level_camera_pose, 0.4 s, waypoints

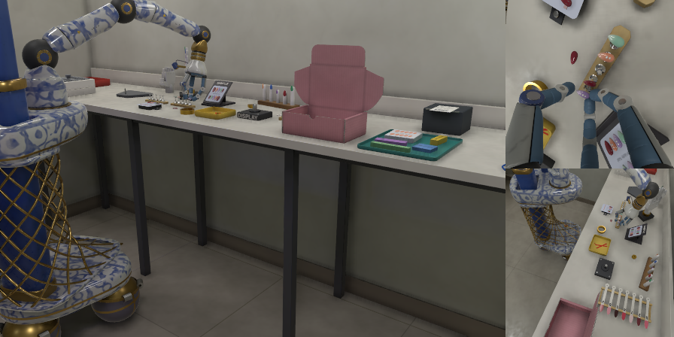R -250 313 1951, -17 96 -21, 61 27 75, 18, tips 0 -34 147, 7 4 147, -7 4 147. Base. Camera 1153, 0 30 95, 100 1 0
R438578738483596479561527575018t500500500i500500500m500500500 B500500500

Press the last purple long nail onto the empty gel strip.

R437579738483596479561527575014t500504500m501500500
